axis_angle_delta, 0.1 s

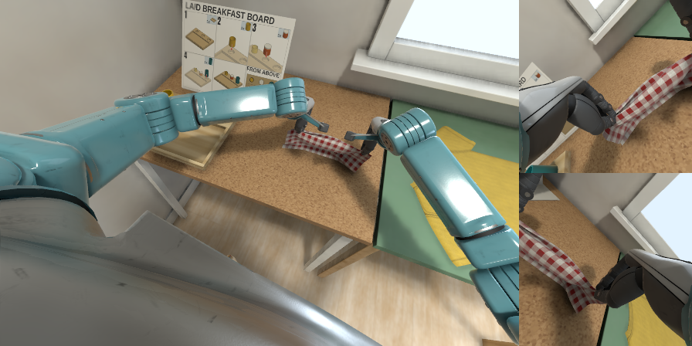R 609 -52 98, 9 1 -100, 99 7 9, 0, tips 15 32 124, 20 44 123, 4 43 123. L 596 142 98, 9 0 -100, -99 -7 -9, 0, tips 15 -35 122, 22 -42 123, 4 -44 124. Base. Head 28 57. Camera 122 33 572, 48 25 -84, 47 -88 0

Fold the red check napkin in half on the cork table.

right position: -3.1 -0.2 -2.5; rotation: 0.17 -0.99 0.00 1.6; thumb: 0.1 1.2 -0.3; index: 0.0 -0.7 -0.3; middle: 0.0 -0.1 0.0
left position: -3.1 -0.2 -2.5; rotation: 0.17 -0.99 0.00 1.6; thumb: 0.1 -0.8 -0.3; index: -0.2 0.5 -0.3; middle: 0.0 0.3 -0.1
base: 0.0 0.0 0.0
